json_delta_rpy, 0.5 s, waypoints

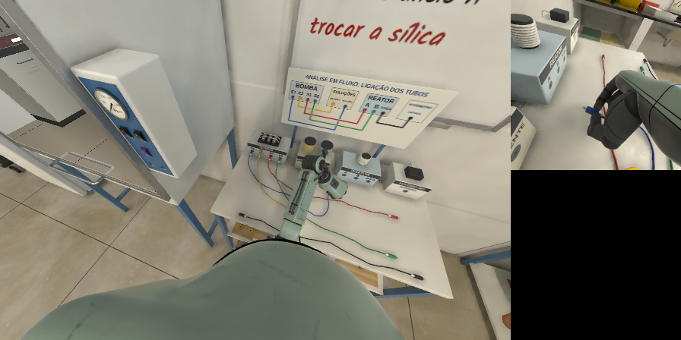R 639 -176 40, 36 -4 -93, -27 -96 -6, 0, tips 22 42 128, 25 67 131, 8 55 75, -14 52 67. Base. Camera 101 25 756, 58 21 -79, 34 -94 0

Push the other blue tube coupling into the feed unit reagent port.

{"arm": {"position": {"x": 62.8, "y": 70.6, "z": -5.5}, "rotation": {"roll": 3.7, "pitch": 5.1, "yaw": 11.6}, "thumb": {"thumb_x": 6.0, "thumb_y": 26.0, "thumb_z": -16.0}, "index": {"index_x": 4.9, "index_y": -24.4, "index_z": -17.7}, "middle": {"middle_x": 0.0, "middle_y": -0.6, "middle_z": -0.3}, "ring": {"ring_x": 0.0, "ring_y": -0.8, "ring_z": 0.5}}, "base": {"forward": 0.2, "left": 0.0, "turn_left": 0.0}}
